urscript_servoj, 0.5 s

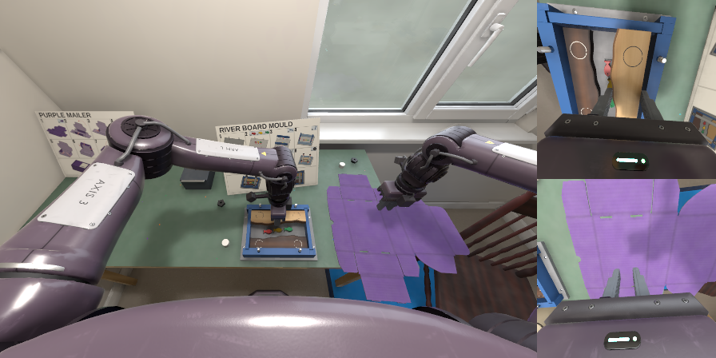R joints 109 71 -126 100 -71 3 -62, 438 -409 133, 0 0 -100, -1 -100 0, 22. L joints 88 4 -112 85 -67 0 81, 433 -33 72, 0 0 -100, 100 -1 0, 50. Torso joints 745. Base. Head 0 52. Camera 131 -3 689, 61 0 -79, 0 -100 0
servoj([1.9000, 1.2451, -2.2005, 1.7407, -1.2358, 0.0447, -1.0892]) # right
rq_move(204) # right
servoj([1.5358, 0.0662, -1.9628, 1.4846, -1.1729, -0.0086, 1.4139]) # left
rq_move(140) # left
set_torso([0.745])
set_base([0.000, 0.000, 0.0000])
set_head([0.0006, 0.9091])

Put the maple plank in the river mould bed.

servoj([1.4829, 0.0480, -1.9947, 1.4314, -1.1327, -0.0365, 1.3847]) # left
rq_move(168) # left
